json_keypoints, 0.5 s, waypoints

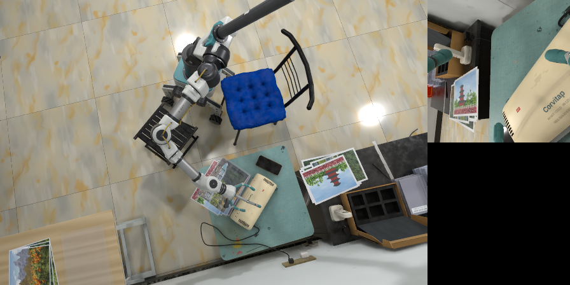R 639 -706 168, 86 1 -51, -50 14 -85, 136, tips 0 -74 200, 64 37 199, -64 37 199. Base. Camera 467 -800 1866, -9 19 -98, 93 37 -1
{"arm": {"points": [535.8, -707.2, 229.0, 678.3, -717.3, 234.3, 599.9, -695.3, 101.8], "thumb": [0.0, -74.3, 199.7], "index": [64.2, 37.0, 199.4], "middle": [-64.1, 37.0, 199.4]}, "base": [0.0, 0.0, 0.000]}

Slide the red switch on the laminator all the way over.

{"arm": {"points": [503.2, -830.1, 186.9, 639.5, -872.6, 178.1, 573.5, -777.7, 73.9], "index": [64.2, 37.1, 199.3], "middle": [-64.2, 37.1, 199.3]}, "base": [-0.1, 0.0, 0.000]}
